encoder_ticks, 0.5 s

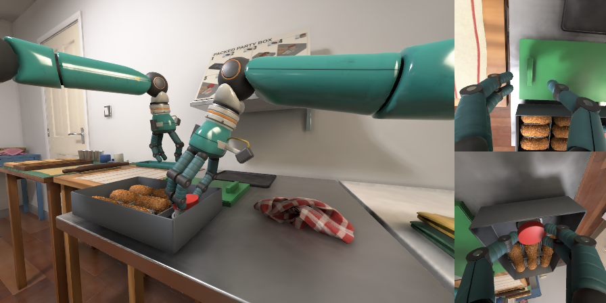R joints 108 14 -61 81 86 -81 -91, 410 219 53, -14 37 -92, -99 1 16, 37, tips 0 -26 145, 12 29 146, -12 26 146. L joints 90 90 -54 88 -88 84 -69, 576 432 101, 20 -1 -98, -2 -100 0, 56, tips 0 37 146, 12 -36 146, -12 -36 147. Torso joints 369. Base. Head 24 4. Camera 177 37 158, 91 40 -7, 40 -92 0
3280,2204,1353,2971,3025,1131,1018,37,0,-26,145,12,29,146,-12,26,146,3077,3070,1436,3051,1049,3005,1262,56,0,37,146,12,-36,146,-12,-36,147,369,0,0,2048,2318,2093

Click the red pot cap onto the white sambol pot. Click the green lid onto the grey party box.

3275,2202,1350,2971,3020,1134,1016,23,0,-22,144,12,25,145,-12,22,145,3077,3070,1436,3051,1049,3004,1262,56,0,37,146,12,-36,147,-12,-36,147,370,0,0,2048,2318,2094
